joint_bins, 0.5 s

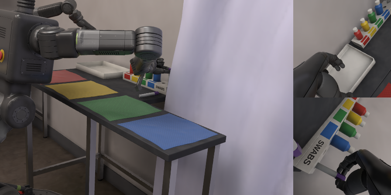R joints 108 48 -122 108 -19 -44 36, 656 -200 109, 92 -34 -18, 35 94 0, 12, tips 15 34 124, 23 61 125, 6 61 125, -10 43 56, -22 42 51. L joints 100 67 -73 113 82 -73 27, 503 263 171, 0 -1 -100, -94 35 0, 62, tips 15 -8 124, 23 -85 126, 6 -86 125, -10 -40 66, -22 -39 59. Torso joints 193. Base. Camera -506 -1336 445, 65 71 -28, 75 -66 7

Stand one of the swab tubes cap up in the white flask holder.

128 128 128 128 128 128 128 50 127 115 131 129 136 130 128 137 130 128 128 128 128 128 128 128 128 128 128 128 128 128 165 128 128 128 128 128 128 128 128 128 128 128 128 128 128 128 128 128 128 128
